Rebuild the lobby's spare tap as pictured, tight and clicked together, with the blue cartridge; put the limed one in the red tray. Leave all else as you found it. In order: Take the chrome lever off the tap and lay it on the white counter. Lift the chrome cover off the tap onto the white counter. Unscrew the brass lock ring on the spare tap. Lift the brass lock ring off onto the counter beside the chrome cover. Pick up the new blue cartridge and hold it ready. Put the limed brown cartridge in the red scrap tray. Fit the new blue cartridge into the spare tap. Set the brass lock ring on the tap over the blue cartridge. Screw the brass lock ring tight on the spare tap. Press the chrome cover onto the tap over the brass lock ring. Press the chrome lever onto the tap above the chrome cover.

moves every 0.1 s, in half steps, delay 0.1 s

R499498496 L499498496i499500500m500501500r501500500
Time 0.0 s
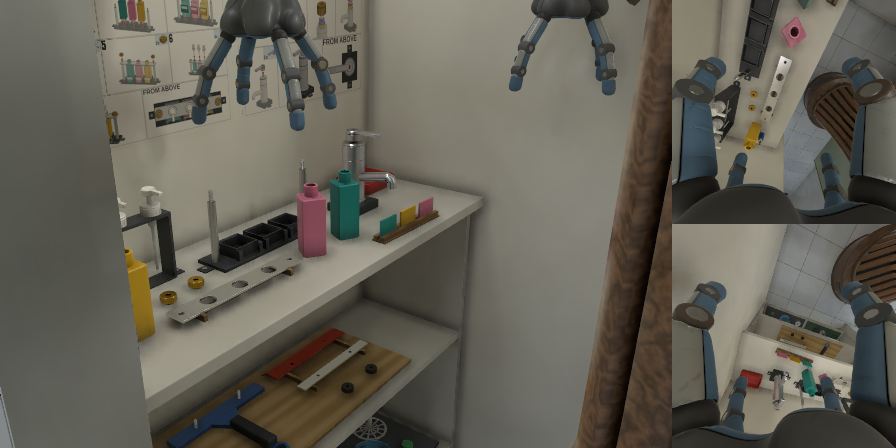C521 R607547555500600500412500453195t500390679i609500679m500609679r391500679e676482477 L475549502500600500588500548195t500610679i610500679m500390679r390500679e551484431

R483504483500506500500t500506500i494500500m500494500r506500500 L490504480500508500500t500494500i494500500m500506500r506500500
R458514462500514500500t500512500i489500500m500489500r511500500 L478514456500520500500t500488500i488500500m500512500r512500500
R435522445500520500500t500511500i489500500m500489500r511500500 L465524439500528500500t500489500i488500500m500511500r511500500
R422526434501524498500t500508500i489500500m500489500r511500500 L461526431501532498500t500492500i489500500m500511500r511500500
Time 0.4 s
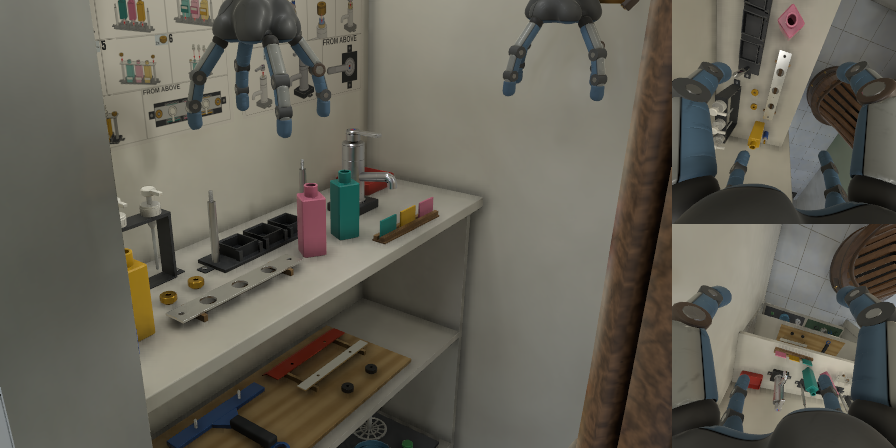C521 R601549551500600500409499459181t500400679i600500679m500600679r400500679e675484476 L472551497499600500592501539181t500600679i600500679m500400679r400500679e551487428

R419528431501526498500t500505500i489500500m500489500r511500500 L462526429501532498500t500494500i489500500m500511500r511500500
R420530433500526500500t500505500i489500500m500489500r511500500 L461526431500532500500t500495500i489500500m500511500r511500500
R422530434500526500500t500506500i489500500m500489500r511500500 L463526432500532500500t500494500i489500500m500511500r511500500
R422530434500526500500t500507500i489500500m500489500r511500500e451540483 L465524432500532500500t500493500i489500500m500511500r511500500
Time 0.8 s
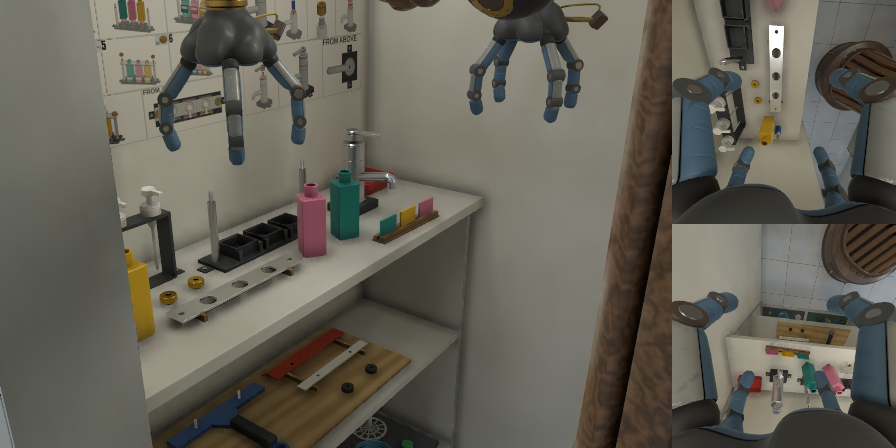C521 R583556537500600500402500478159t500408679i587500679m500587679r413500679e665495471 L463557482500600500599500515159t500592679i586500679m500413679r413500679e546497419

R422530434500526500500t500508500i489500500m500489500r511500500e449538482 L464524430500530500500t500492500i489500500m500511500r511500500
R422528434500526500500t500509500i489500500m500489500r511500500e446538479 L462526429498530499500t500491500i488500500m500511500r511500500
R424526435500524500500t500509500i489500500m500489500r511500500e446538479 L463526432498532499500t500491500i488500500m500512500r512500500
R429526438500522500500t500509500i488500500m500488500r512500500e448534479 L464526434501530498500t500491500i488500500m500512500r512500500e472532460
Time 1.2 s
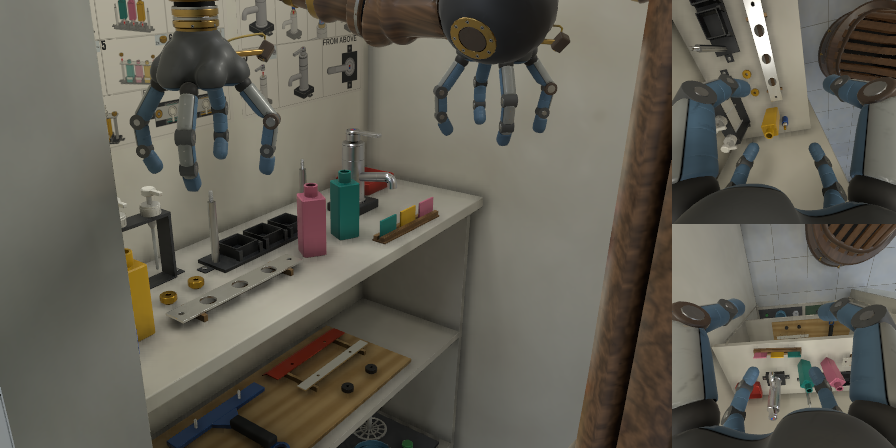C521 R567563523500600500400500498135t500419679i573500679m500573679r427500679e654504466 L455563467500600500600500490134t500581679i572500679m500427679r427500679e541507409

R442522449499518502500t500509500i488500500m500488500r512500500 L470520442501526498500t500491500i488500500m500512500r512500500e476526466
R458514464499514502500t500509500i488500500m500488500r512500500 L476516455500520500500t500491500i488500500m500512500r512500500
R476508479500508500500t500511500i487500500m500487500r513500500 L487510472500512500500t500489500i488500500m500512500r512500500
Rt500512500i487500500m500487500r513500500 L496502488t500488500i487500500m500513500r513500500
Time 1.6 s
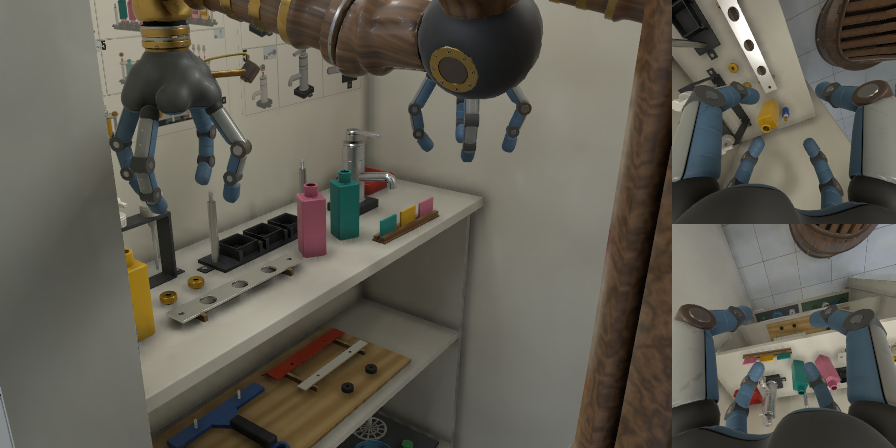C521 R555567513500600500401500511108t500431679i559500679m500559679r441500679e645510462 L449567456500600501596500472108t500569679i557500679m500442679r442500679e535514400

Rt500512500i487500500m500487500r513500500 L499500496t500488500i487500500m500513500r513500500
Rt500513500i487500500m500487500r513500500 Lt500487500i487500500m500513500r513500500
Rt500513499i494500499m500494499r506500499 Lt500487500i487500500m500513500r513500500
R499498496t500513499i494500499m500494499r506500499 Lt500487500i487500500m500513500r513500500
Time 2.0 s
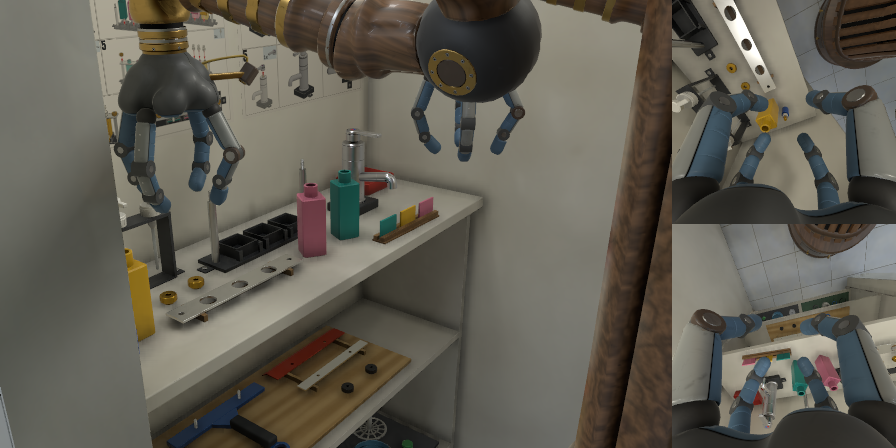C521 R555567513500600500401500511076t500447679i543500679m500543679r457500679e644511462 L449567456500600500596500472075t500553679i542500679m500458679r458500679e535514399

Rt500506499i498500499m500498499r502500499 L499498496t500487499i487500499m500513499r513500499
R498496493t500507497i484500495m500484495r516500495 L498498493t500487499i493500499m500507499r507500499
R498496493t500502500i498500500m500499500r501500500 Lt500488500i495500500m500505500r505500500
Rt500502501 Lt500494500i498500499m500502499r502500499
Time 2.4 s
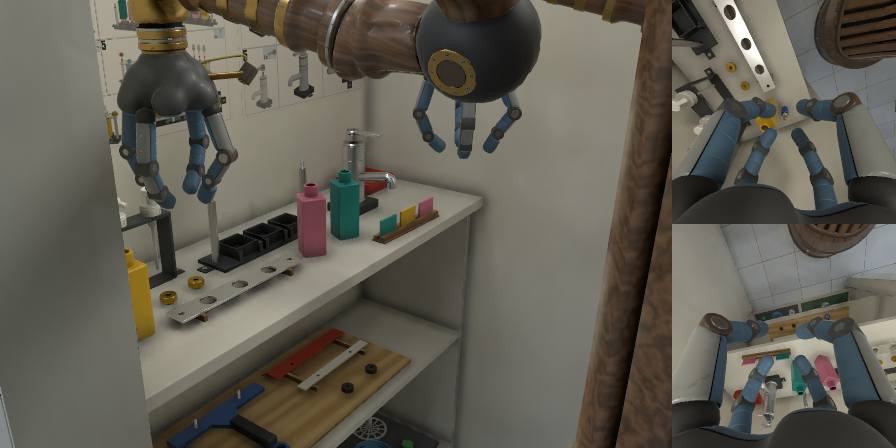C521 R555567513500600500401500511060t500457678i537500677m500537677r463500677e644511461 L449567456500600500596500472048t500538679i529500679m500470679r470500679e535514399

Lt500492496i483500493m500518493r518500493
Rt500503501i503500501 Lt500497500i499500500m500501500r501500500
Rt500509496i485500494m500484494r516500494 Lt500495498i494500497m500506497r506500497
Rt500502500i501500500m500500501r500500501e486510485 Lt500504502i508500503m500493503r493500503
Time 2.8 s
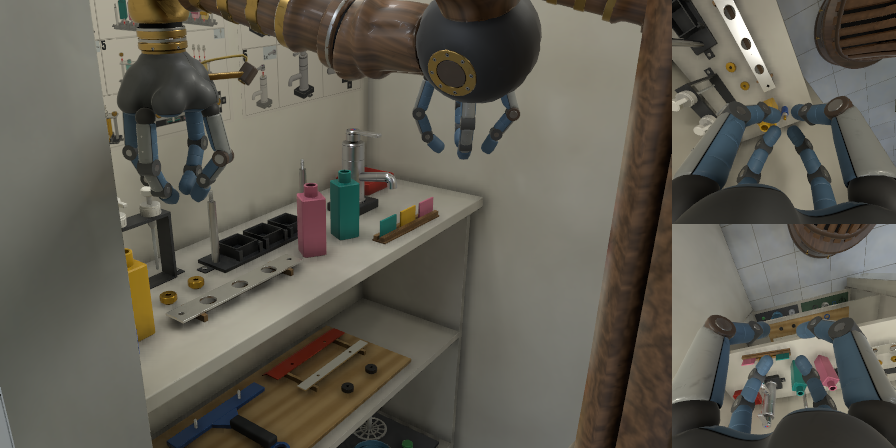C521 R555567513500600500401500511058t500461679i537500678m500538678r462500678e644511461 L449567456500600500596500472030t500528677i521500676m500478676r478500676e535514399

Re470524464 Lt500502501i503500502m500497502r497500502
Ri508500503m500508503r492500503e462530457 Lt500494498i493500497m500507497r507500497
Re460530456 Lt500485494i481500490m500519490r519500490
Re458526457 L499498496t500500502i505500502m500495502r495500502
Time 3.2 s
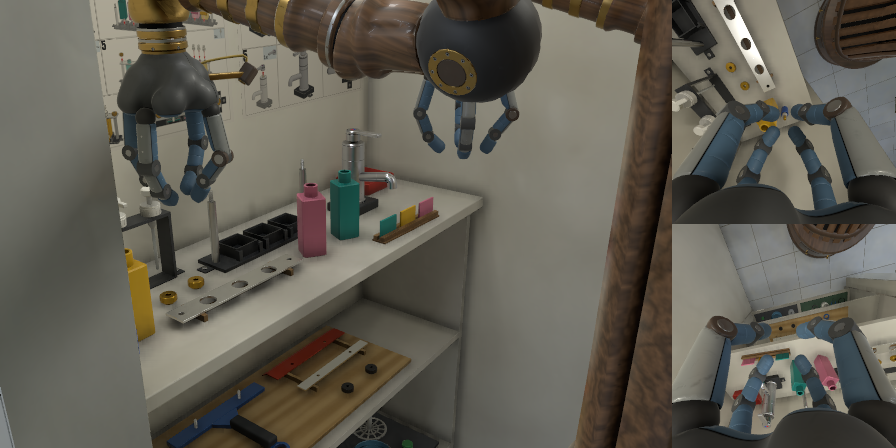C521 R555567513500600499401500511056t500462679i538500678m500538679r462500679e639515455 L449567456500600500596500472024t500525676i519500675m500481676r481500675e535514398

Re457522459 Lt500506504
Re458520464
Re461516467 Lr495500502
Re462514469
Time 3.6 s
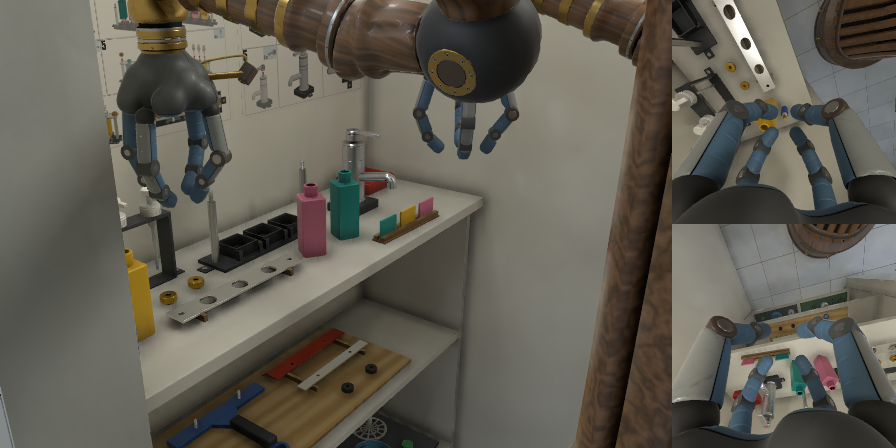C521 R554567513500600499401500511057t500462679i538500679m500539679r461500679e630520445 L449567455500600500596500472034t500527679i526500679m500474679r474500679e535514398

Re465512473
Re468508476
Re471506481
Re474506484
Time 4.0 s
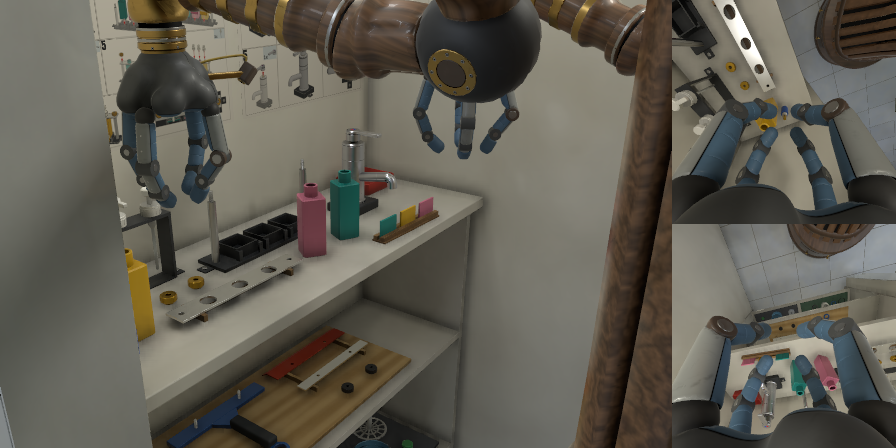C521 R554567512500600499401500511057t500462679i538500679m500539679r461500679e622523438 L449567455500600500596500472035t500527679i527500679m500473679r473500679e535514398

Re479504486
Re481502489
hold
hold
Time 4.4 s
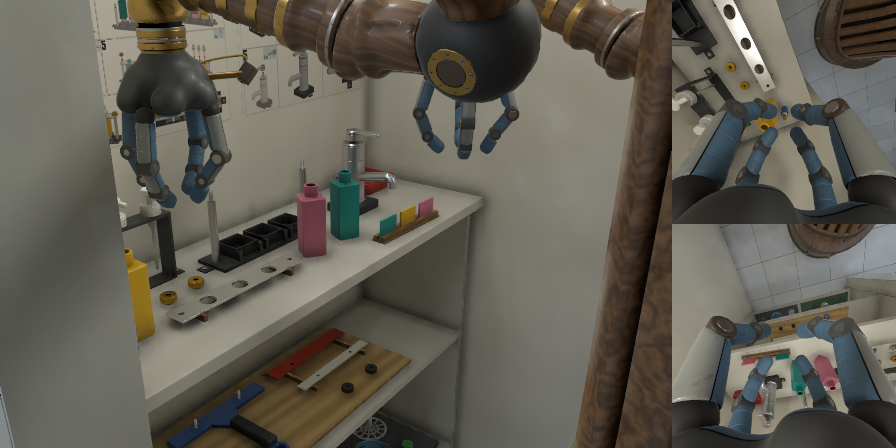C521 R555567512500600499401500511057t500462679i538500679m500539679r461500679e617524434 L449567455500600500596500472035t500527679i527500679m500473679r473500679e535514398

hold
Le491504495
Le476516479
Le464524464
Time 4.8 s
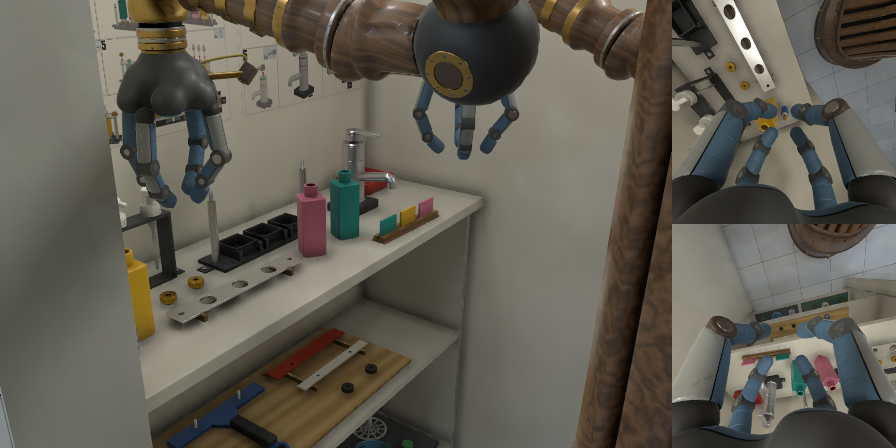C521 R555567513500600500401500511057t500462679i538500679m500539679r461500679e616524433 L449567455500600500596500472035t500527679i527500679m500473679r473500679e534515398

Le458524462
Le458520464
Le459516466
Le460514469
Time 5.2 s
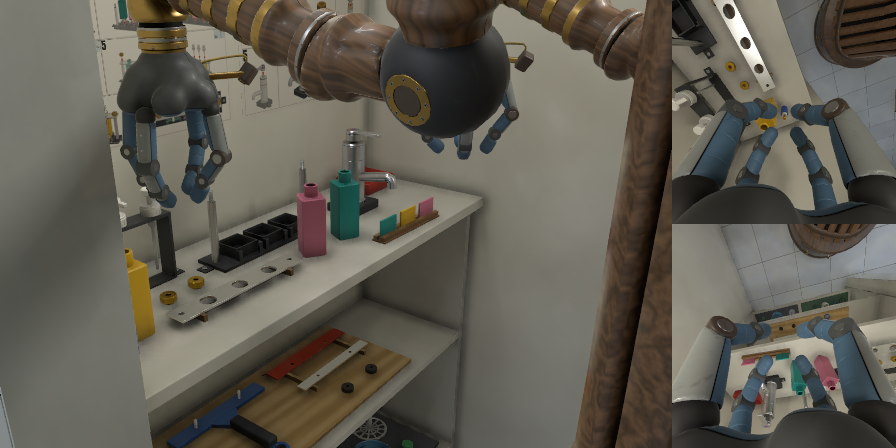C521 R554567512500600500401500511057t500462679i538500679m500539679r461500679e616525433 L449567455500600500596500472035t500527679i527500679m500473679r473500679e526520389

Le463512472
Le466510475
Le473506482
L501500496500500500500
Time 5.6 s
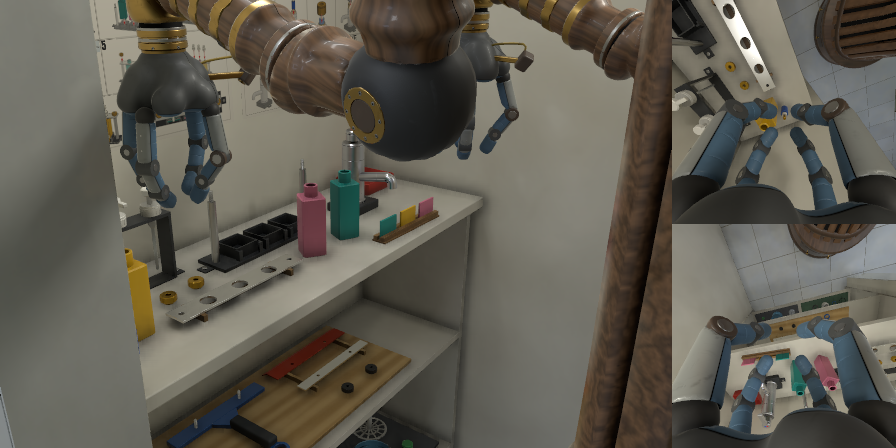C521 R554567512500600500401500511057t500462679i538500679m500539679r461500679e616524433 L449567455500600500596500472035t500527679i527500679m500473679r473500679e518523381

hold
hold
hold
L501498498 B501498501
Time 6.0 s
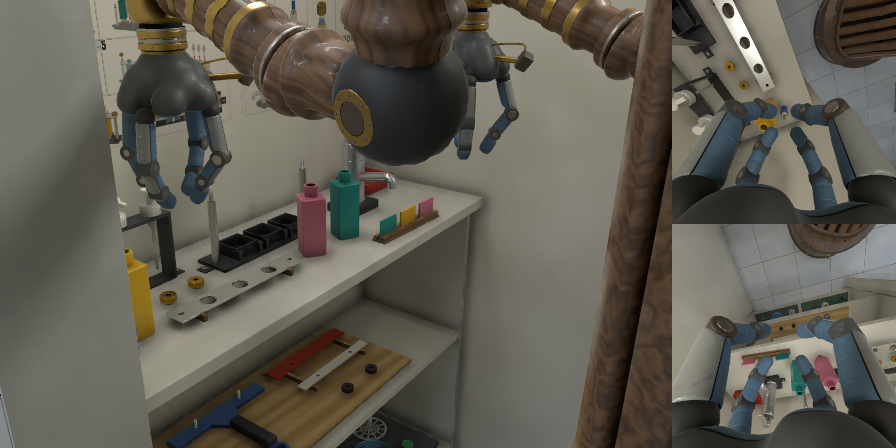C521 R554567512500600500401500511057t500462679i538500679m500539679r461500679e616524433 L449567455500600500596500472035t500527679i527500679m500473679r473500679e516523380

B506493506
B513485512
B520477519
B527469525
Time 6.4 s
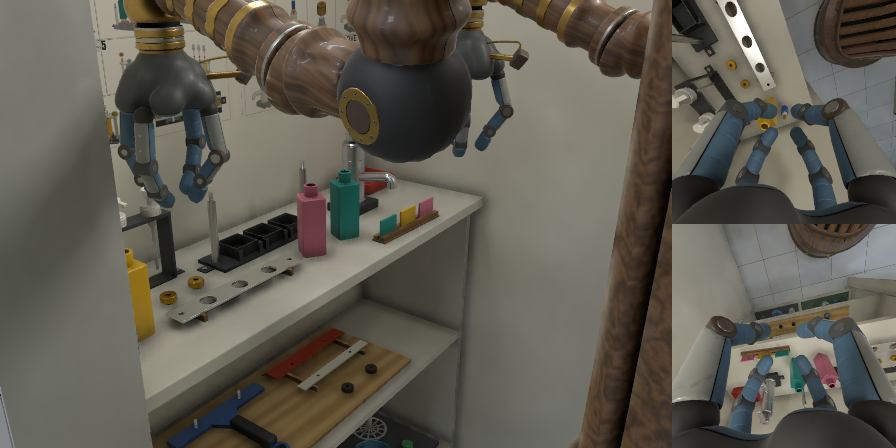C521 R552566516500600500400500509057t500462679i538500679m500539679r461500679e616524438 L448567456500600500597500474035t500527679i527500679m500473679r473500679e517523383

B533463530
B538458534
B541454537
B543452540
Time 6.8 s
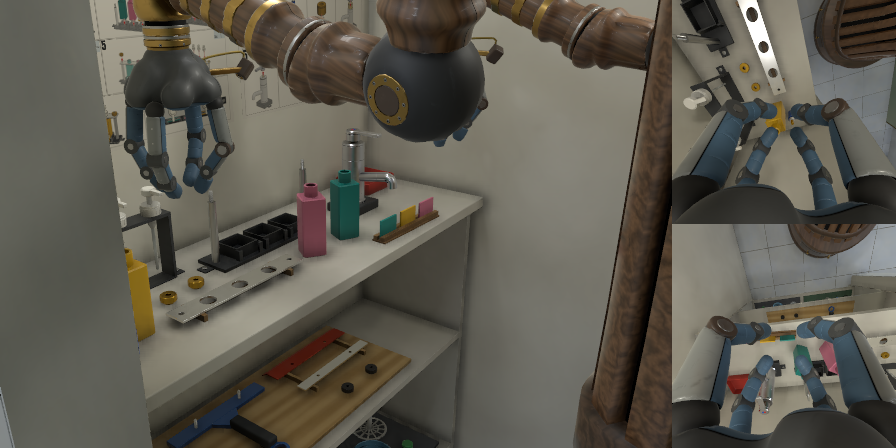C521 R545567536500600500400500499057t500462679i538500679m500539679r461500679e617524462 L447567467500600500599500483035t500527679i527500679m500473679r473500679e523523398

B544451541
B544452540
B542453538
B539456536
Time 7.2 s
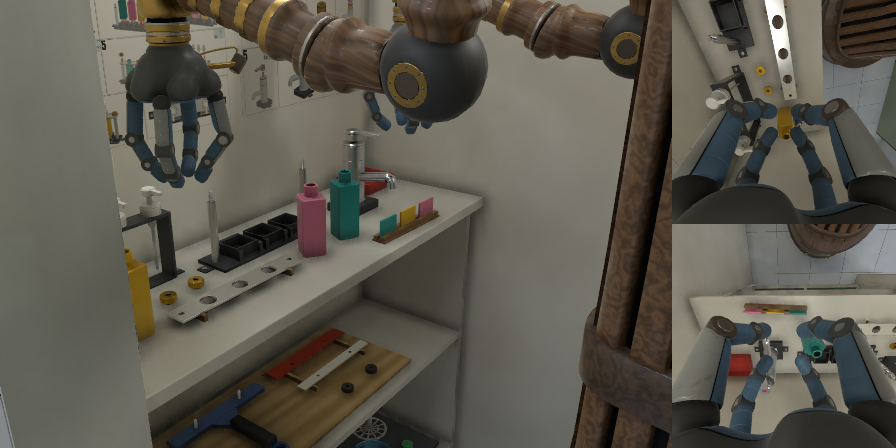C521 R534567559500600500401500487057t500462679i538500679m500539679r461500679e613524493 L445567478500600500600500496035t500527679i527500679m500473679r473500679e528523418

B535460533
B530466528
B524473523
B517480517
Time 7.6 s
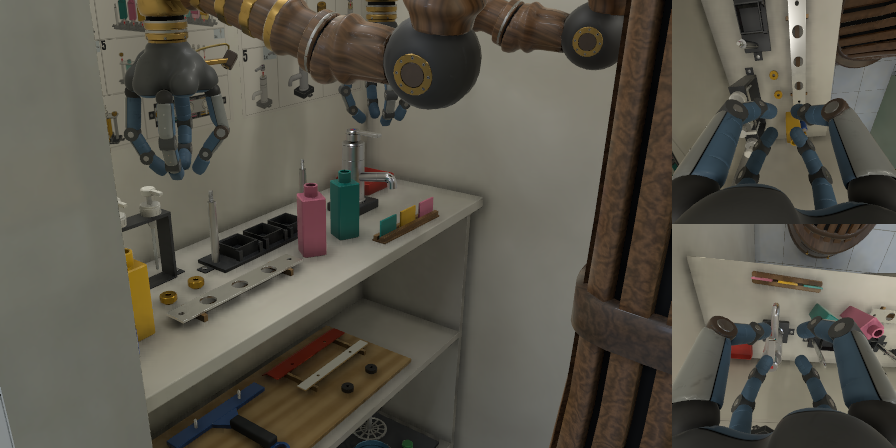C521 R523567575500600499403500478057t500462679i538500679m500539679r461500679e608524518 L442567487500600500600500505035t500527679i527500679m500473679r473500679e530523435

B510488510
hold
hold
R486484517500506500500 L497500463499512502500 B500500500
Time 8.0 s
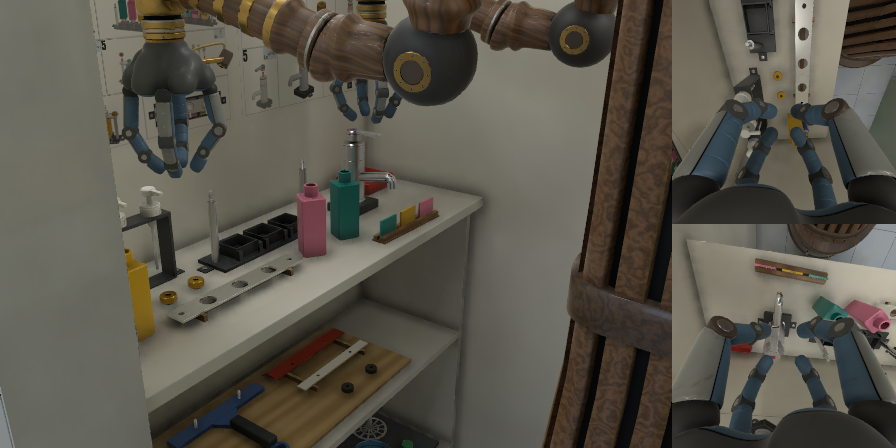C521 R519567579501600499403500475057t500462679i538500679m500539679r461500679e605524526 L441567488500600500600500508035t500527679i527500679m500473679r473500679e531523441

R469474542500512500500 L492504433496524505500
R463482555502512501500 L488508422495530506500
R467496551502510501500 L488508421496532505500
R480514530500508500500 L490508416498532506500
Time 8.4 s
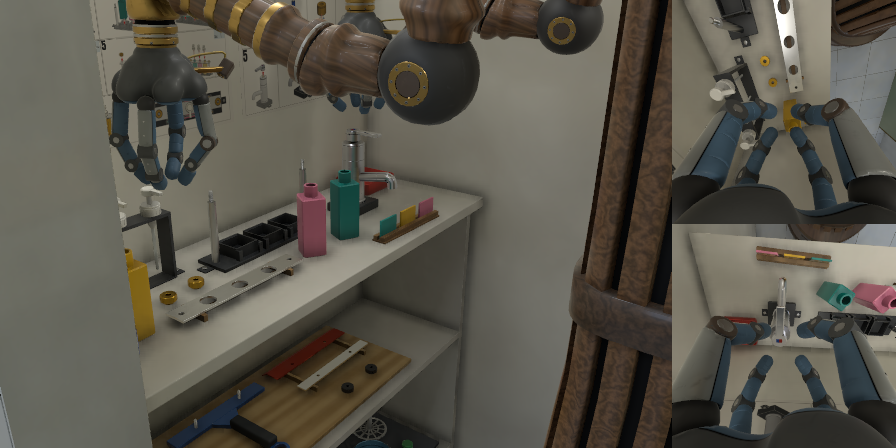C521 R513564587501600500402501482057t500462679i538500679m500539679r461500679e603521539 L439568474496600497599504490035t500527679i527500679m500473679r473500679e528526427

R492528512500506503500 L491510411498532506500
R498522499500504503500 L493514407498534506500
R504508495 L491518408499534507500
L493524425500530506500
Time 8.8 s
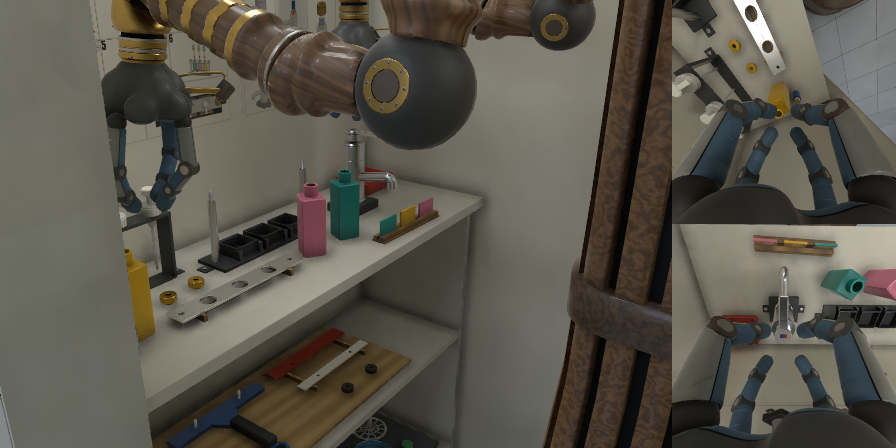C521 R511568590500600500401500486057t500462679i538500679m500539679r461500679e601520543 L436571456490599496593508465035t500527679i527500679m500473679r473500679e521525396

R502500501 L494530448499524504500
L498522472500514503500
L501508490
hold
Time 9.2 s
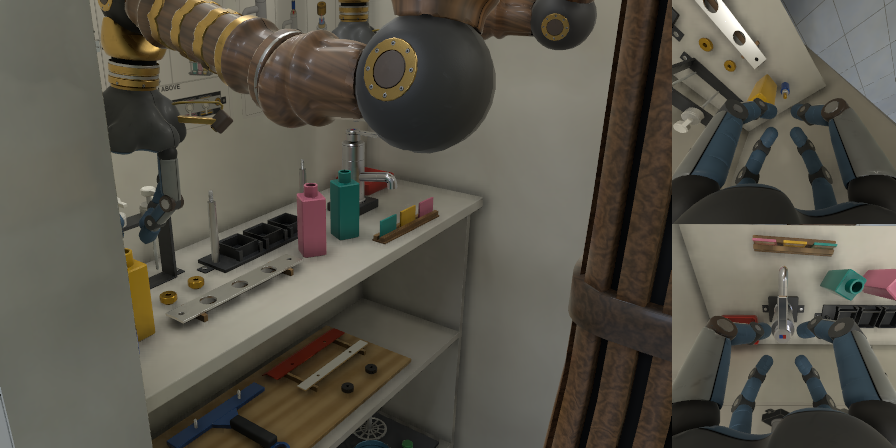C521 R511568590500600500401500486057t500462679i538500679m500539679r461500679e601520543 L435576446487599497587510452035t500527679i527500679m500473679r473500679e521520379

L504498501500500500500
hold
hold
hold
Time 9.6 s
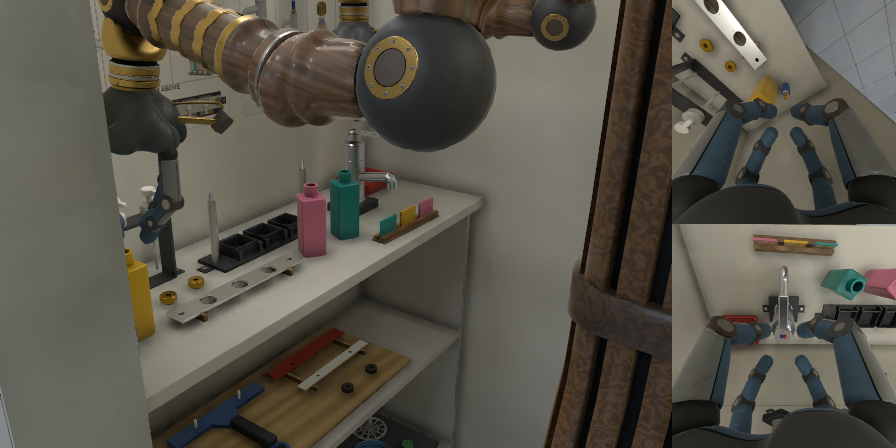C521 R511568591500600500401500486057t500462679i538500679m500539679r461500679e601520543 L435576446487599498587511451035t500527679i527500679m500473679r473500679e521520378

R504498501 L502498501
L503498503
hold
R503500500
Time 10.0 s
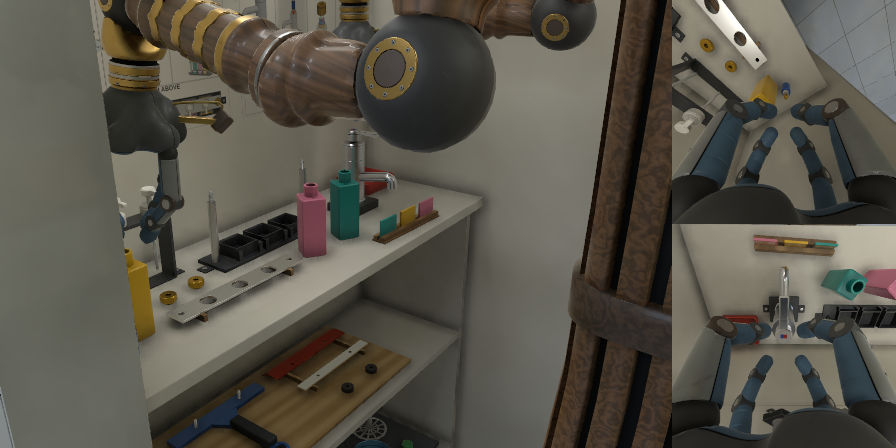C521 R511568591500600500401500486057t500462679i538500679m500539679r461500679e601520543 L435576447487599498587511451035t500527679i527500679m500473679r473500679e521520378

hold
R503504500t500504500i496500500m500495500r505500500
R500514500
R500526500t500504500i495500500m500494500r506500500
R502532501t500504500i495500500m500494500r506500500
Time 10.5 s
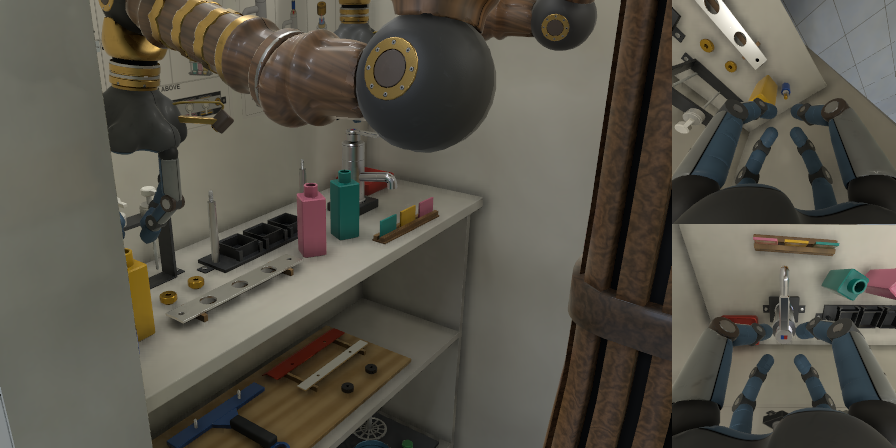C521 R511570591500600500401500486051t500465679i536500679m500535679r465500679e601520542 L435576446487599498587511451035t500527679i527500679m500473679r473500679e521520378

R502532501502502501500t500504500i495500500m500494500r506500500
R503530500t500504500i495500500m500494499r506500499
R504526498t500504500i495500500m500494499r506500499
R504518498t500504500i495500500m500495500r505500500
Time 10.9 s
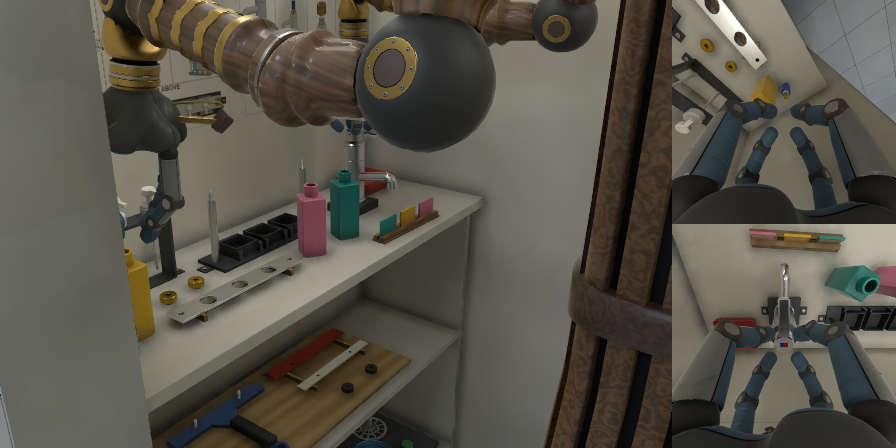C521 R511577591500600500401500487039t500470679i530500679m500529679r471500679e601520541 L435576447487599498587511451035t500527679i527500679m500473679r473500679e521520378

R501510498t500504500i495500500m500496500r504500500
Rt500504500i495500500m500501500r502500500
Rt500504500i495500500r499500500
Rt500505500i495500500r499500500
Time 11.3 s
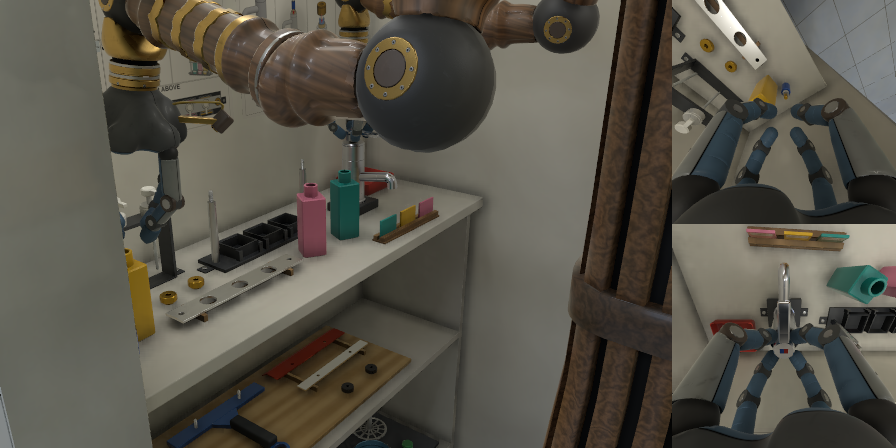C521 R511580591500600500401500487031t500475679i524500679m500525679r475500679e601521540 L435576447487599498587511451035t500527679i527500679m500473679r473500679e521520378

Rt500503498i494500497m500495498r506500497
Rt500515492i477500486m500476488r525500487
Rt500525483i462499472m500462475r539500474
Rt500530479i456499465m500457468r544500467
Rm500459469
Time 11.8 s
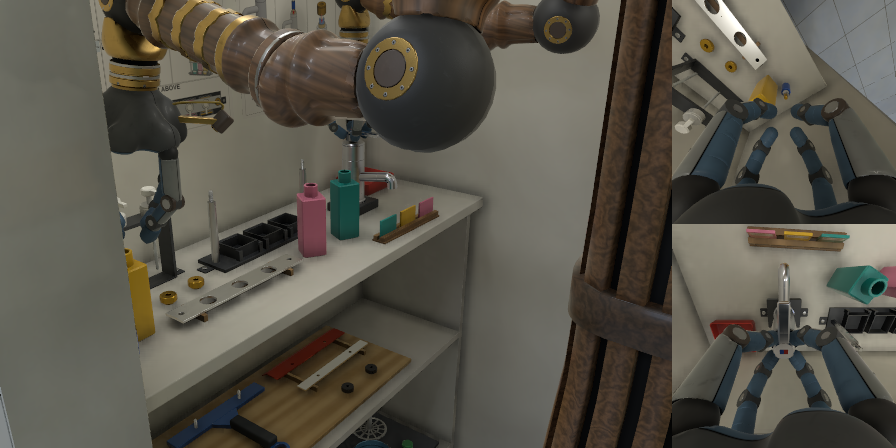C521 R511580591500600500401500487024t500478678i521500678m500523678r477500678e601521540 L435576447487599498587511451035t500527679i527500679m500473679r473500679e521520378

hold
hold
R502494501i457499466
R502492501
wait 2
R502488501
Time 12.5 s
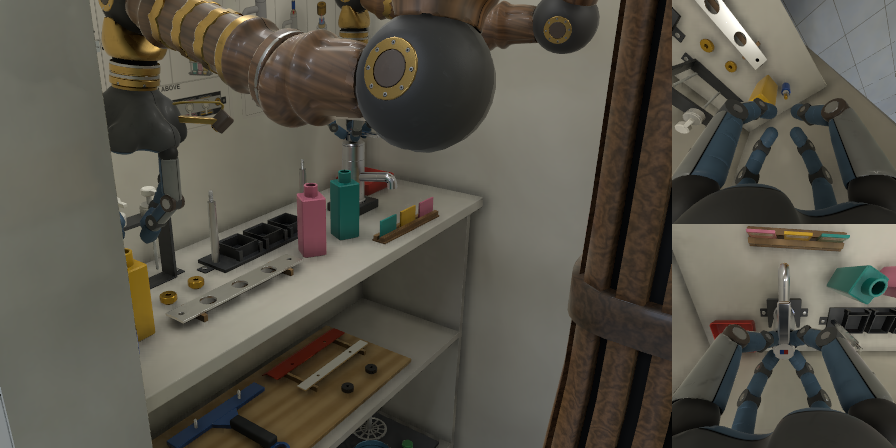C521 R511580591500600500401500487024t500479677i521500678m500522677r478500678e601521540 L435576447487599498587511451035t500527679i527500679m500473679r473500679e521520378

R502482501
R503478500
R504480498
R512474502500502500500
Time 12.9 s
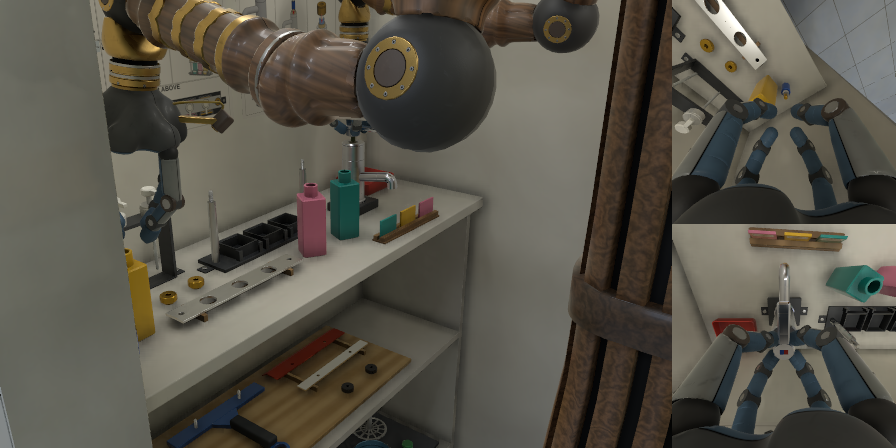C521 R511577591500600500401500487024t500479677i521500678m500522677r478500678e601520540 L435576446487599498587511451035t500527679i527500679m500473679r473500679e521520378

R527472505498504499500
R556492511498506499500
R579518518500508500500
R591542520500510500500
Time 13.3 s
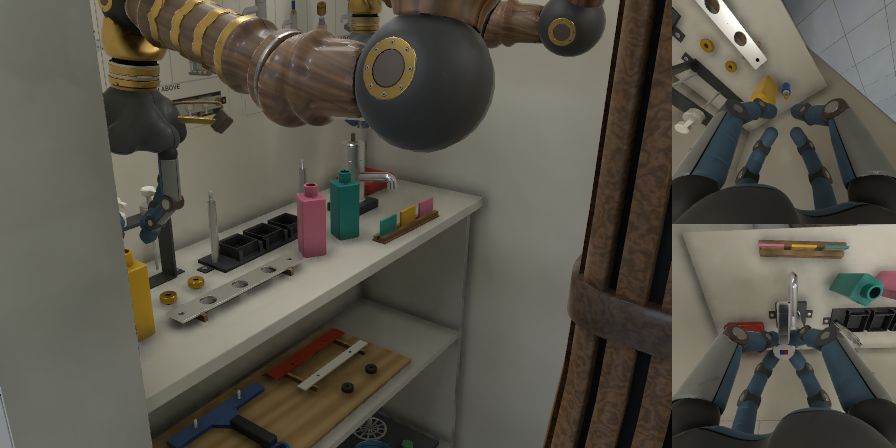C521 R517574593500600500401500490024t500479677i521500678m500522677r478500678e604522537 L435576447487599498587510451035t500527679i527500679m500473679r473500679e521520378

R594556519501512498500
R589564518501512498500
R587568519501512498500
R584574519501512498500
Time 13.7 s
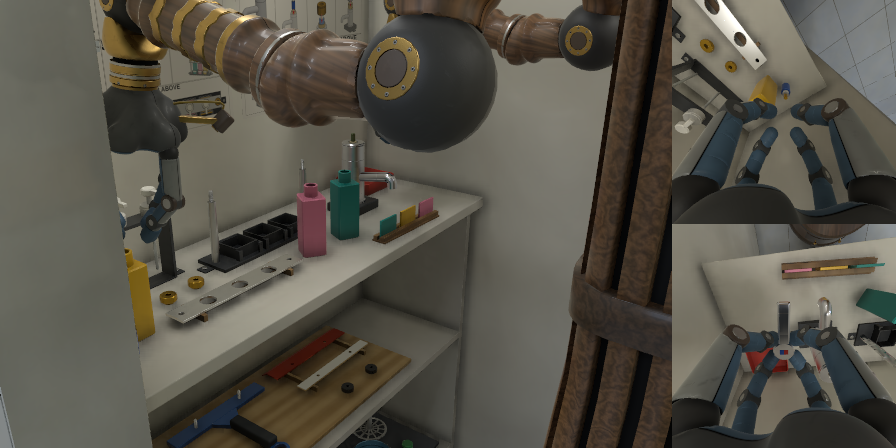C521 R538587598499600500400499499024t500479677i521500678m500522677r478500678e608525522 L435576446487599498587511451035t500527679i527500679m500473679r473500679e521520378

R581578516501512498500
R576580515501512498500
R569584514501512498500
R553582511501510498500
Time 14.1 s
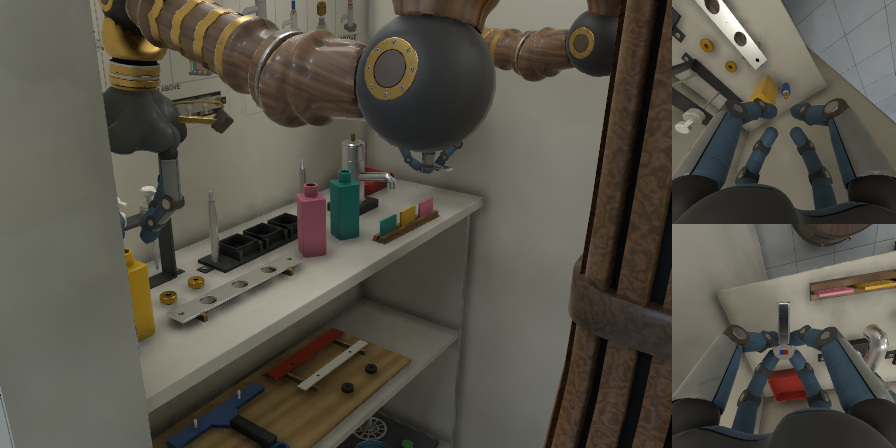C521 R555604601500600500400500508024t500479677i521500678m500522677r478500678e608526512 L435576447487599498587511451035t500527679i527500679m500473679r473500679e521520379

R538574508501508498500
R519554503t501528481i457498466m500459469r542499468
R507532501
R503514500 L501498498
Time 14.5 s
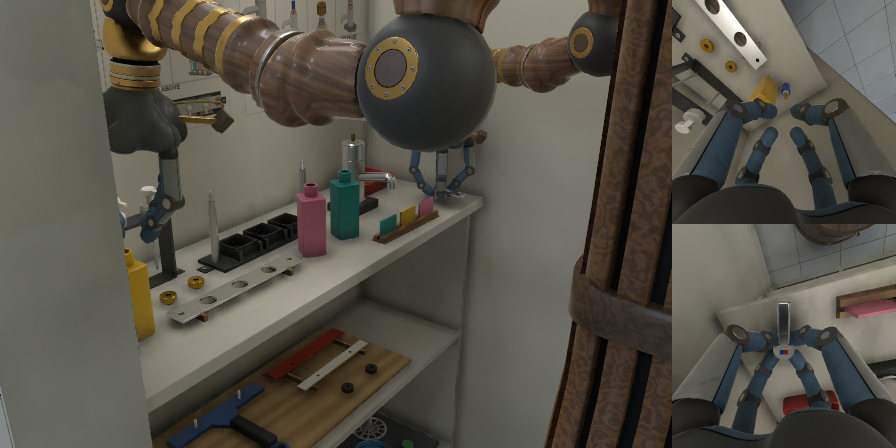C521 R561618603500600500401500513024t500479677i521500678m500522677r478500678e608526512 L435576447487599498587511451035t500527679i527500679m500473679r473500679e521520379

hold
hold
hold
hold
hold
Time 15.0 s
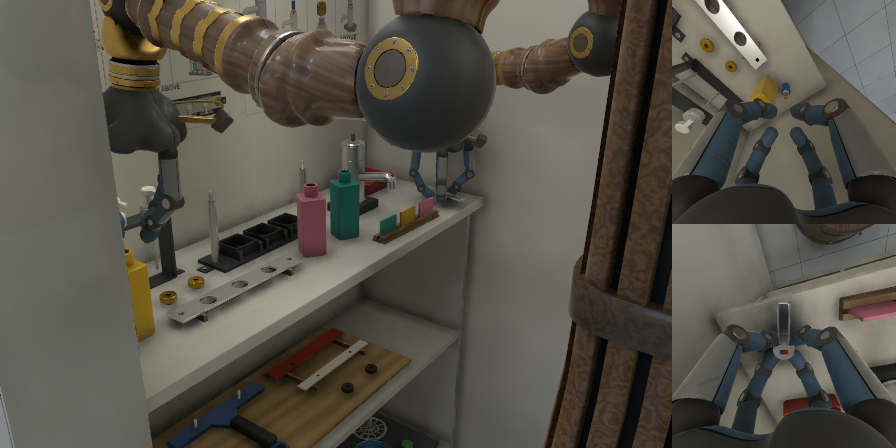C521 R561620603500600500401500513024t500479677i521500678m500522677r478500678e608526513 L435576447487599498587511451035t500527679i527500679m500473679r473500679e521520379

R500500500
R500502500
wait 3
R501500498t500515492i476499486m500477487r524499487
Rt500499500i499500500m500499500r501500500
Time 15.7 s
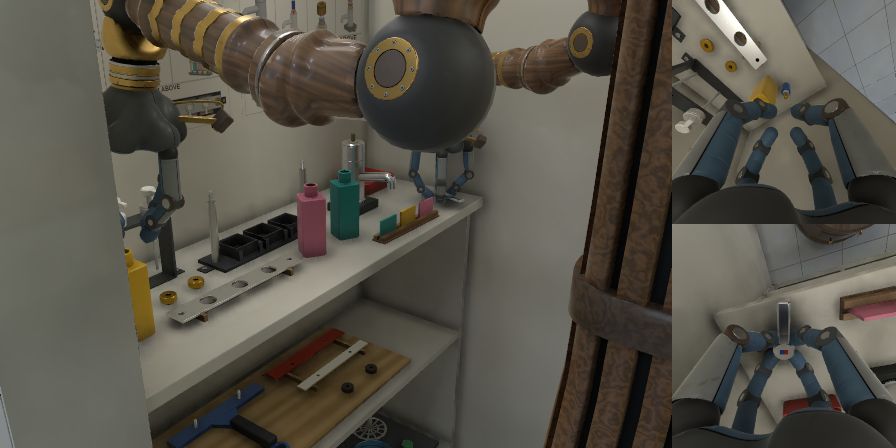C521 R561620603500600500401500513024t500479677i521500678m500522677r478500678e608526513 L435576447487599498587511451035t500527679i527500679m500473679r473500679e521520379

R503502500i501500500m500501500r499500500
Rt500499499i501500499r499500499
R501502498t500499499i501500499m500502499r499500499
R501500498t500498500i502500500m500502500r498500500
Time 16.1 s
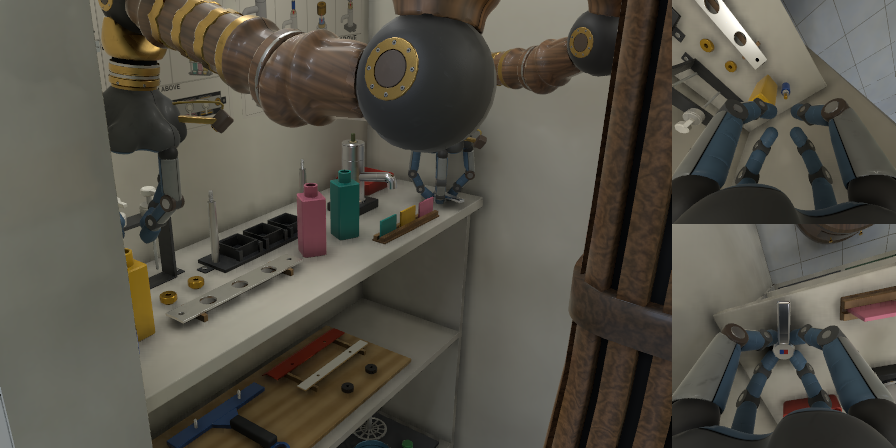C521 R561620603500600500401500513028t500476678i523500679m500524678r475499678e609526513 L435576446487599498587511451035t500527679i527500679m500473679r473500679e521520379

R501498498t500491500i511500500m500510500r491501500
R501492498500502500500t500484501i517500500m500515501r485501500
R500470500500504500500t500482501i519500500m500518501r482500500
R494446498500508500500r487500501
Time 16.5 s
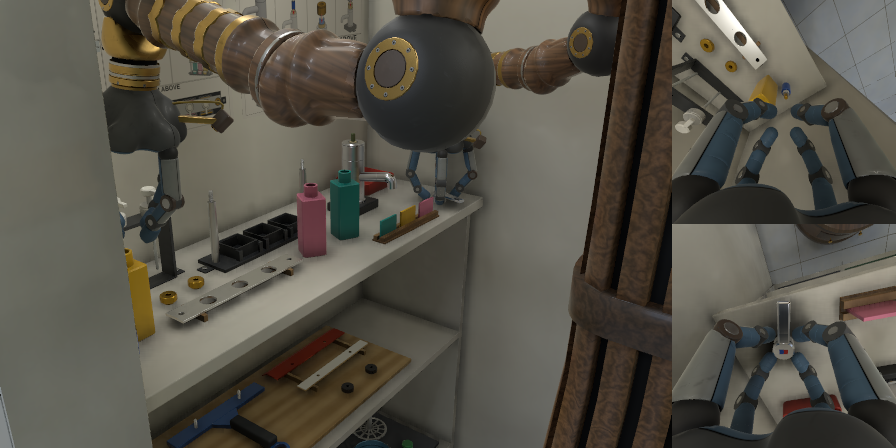C521 R561620603500600500401500513047t500466678i533500678m500533678r467500678e608526513 L435576447487599498587511451035t500527679i527500679m500473679r473500679e521520379

R477428493500516500500i506500501
R456416486500522500500
R441414483499526502500
R432420484499528502500
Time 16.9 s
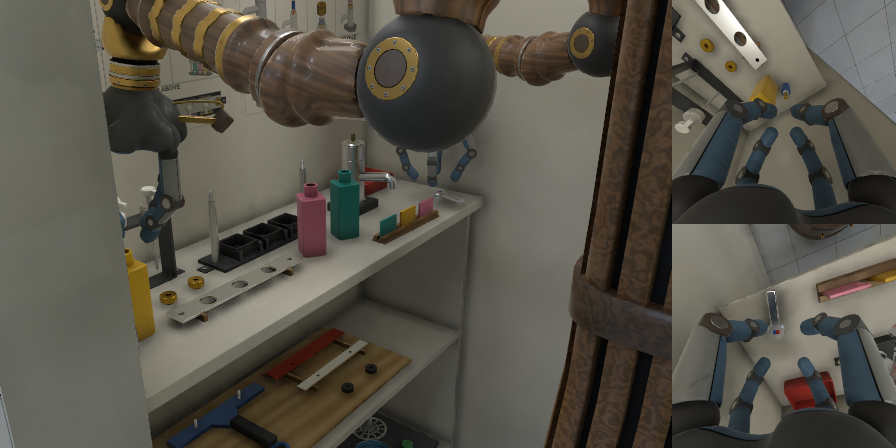C521 R556605602500600501403500524071t500455679i545500679m500545679r455500679e608526511 L435576446487599498587511451035t500527679i527500679m500473679r473500679e521520379

R425424483498528499500
R422428481498528499500e503494558
R420432479499528502500e501490567
R420436479499528502500
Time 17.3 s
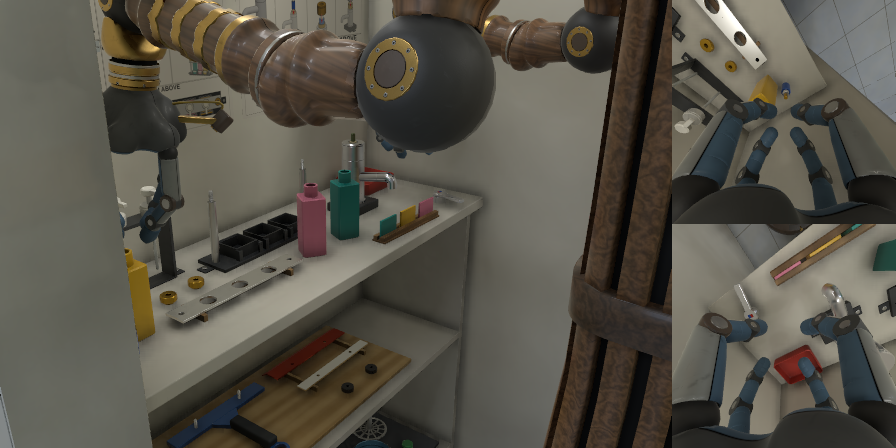C521 R539589598501600501410501544071t500455679i545500679m500545679r455500679e608526520 L435576447487599498587511451035t500527679i527500679m500473679r473500679e521520379

R413442479499526502500
R413448479499526502500
R420466479497524503500
R431490483497520503500
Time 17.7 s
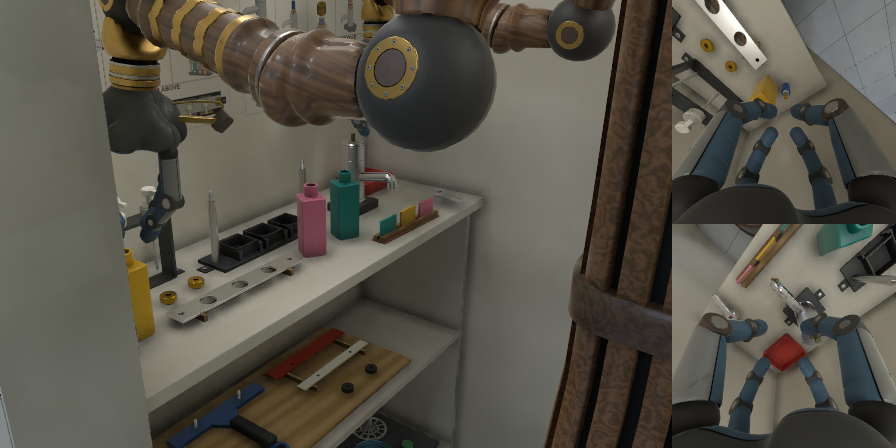C521 R523577594501600501420501560071t500455679i545500679m500545679r455500679e605522535 L435576447487599498587511451035t500527679i527500679m500473679r473500679e521520378

R457518489500514503500
R484536494500508503500
R498528496
hold
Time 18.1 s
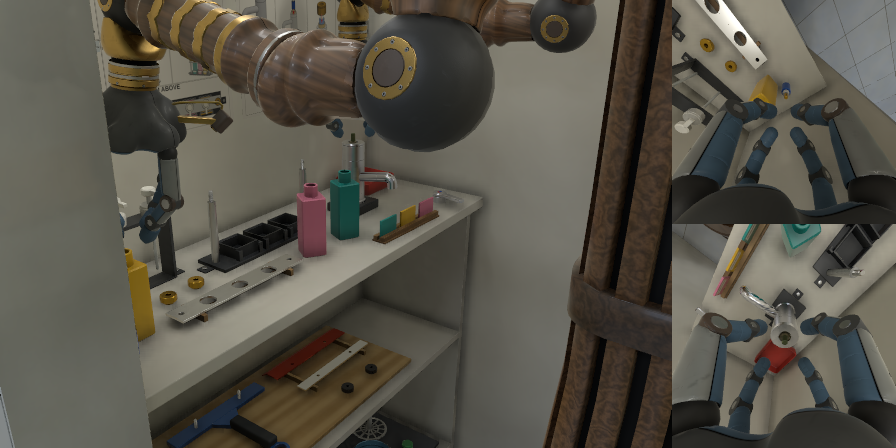C521 R511577592501600500429501570071t500455679i545500679m500545679r455500679e600520540 L435576447487599498587510451035t500527679i527500679m500473679r473500679e521520378

hold
hold
R502514501t500502500i497500500m500498500r503500500
R502528501t500504500i494500500m500495500r505500500
